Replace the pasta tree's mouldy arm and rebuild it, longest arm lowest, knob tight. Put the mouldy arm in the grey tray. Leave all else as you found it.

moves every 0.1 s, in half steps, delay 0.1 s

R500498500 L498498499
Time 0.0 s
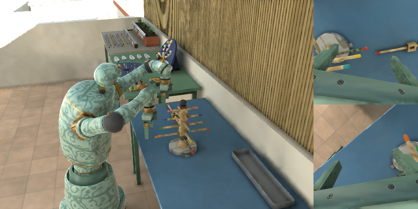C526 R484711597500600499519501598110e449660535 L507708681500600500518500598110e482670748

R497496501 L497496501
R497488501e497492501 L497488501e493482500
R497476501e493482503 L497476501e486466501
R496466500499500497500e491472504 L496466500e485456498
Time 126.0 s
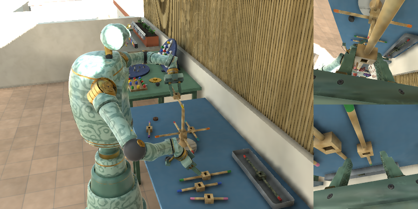C526 R548750566562577515476500597060e473677506 L523686658511577437598500518040e475655751

L524488442498494499500
L521494447500494500500
L518498455
L514502462498496499500
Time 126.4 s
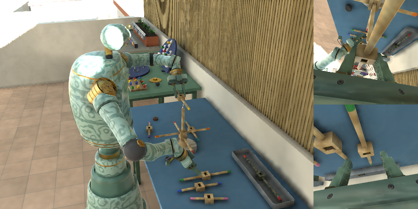C526 R548750566562577515476500597060e473677506 L529684645514577438597501523040e487656742

L509502470
L505500484
hold
L498500499
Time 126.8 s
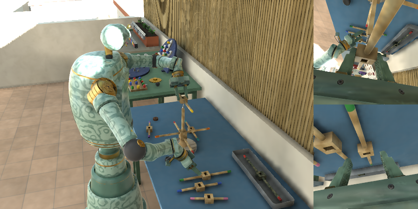C526 R548750566562577515476500597060e473677506 L531684639515576437597500524040e491658737

hold
R500502500 L498502499
R512514503 L499522502
R526528507e520510524 L498544503
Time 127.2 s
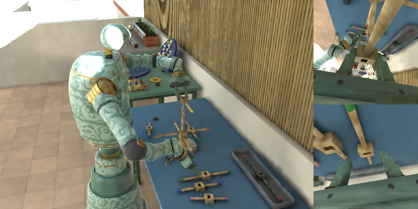C526 R548750566562577515476500597060e473677507 L531684639515576437597500524040e491658737

R537538509500502500500e527514533 L498558503
R539538510 L499566502
R532536508 L497578501
R525528506500500500487 L497588501
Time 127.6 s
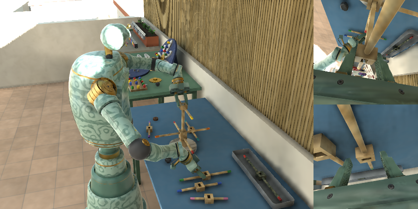C526 R555758568562577515477500597060e478681513 L531696639515576437597501524040e489664737

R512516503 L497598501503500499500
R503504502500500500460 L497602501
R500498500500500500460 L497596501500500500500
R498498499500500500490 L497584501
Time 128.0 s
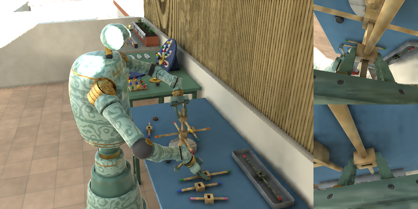C526 R559762569562577515477500597039e480683517 L531717639516577438597500524040e485674736

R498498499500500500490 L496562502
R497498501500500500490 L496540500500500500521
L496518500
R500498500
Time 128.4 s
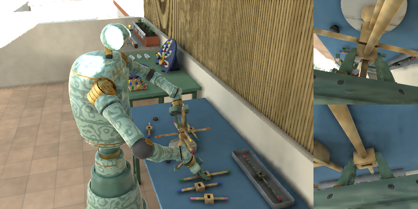C526 R558762569562577515477500597039e480682517 L531731639516576437597500525044e482680734

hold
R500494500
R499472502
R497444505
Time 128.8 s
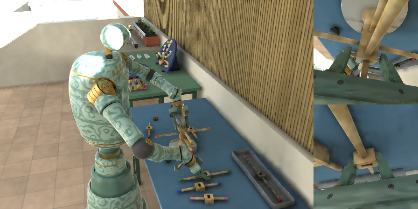C526 R559761569562577515477500597039e480682517 L531732639516576437597500524061e482680734

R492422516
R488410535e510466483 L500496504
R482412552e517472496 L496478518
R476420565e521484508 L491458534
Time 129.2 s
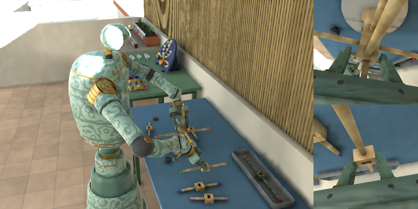C526 R557746573562577515477500597040e481676512 L531731639516576437597500524061e482680734

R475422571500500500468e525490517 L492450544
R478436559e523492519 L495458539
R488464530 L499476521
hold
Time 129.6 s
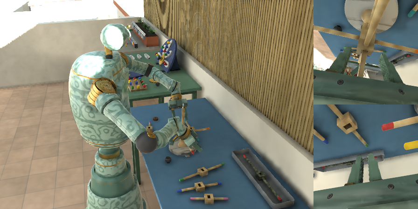C526 R552730587562577515477500597000e485673515 L529722648516576437597500525061e479673741

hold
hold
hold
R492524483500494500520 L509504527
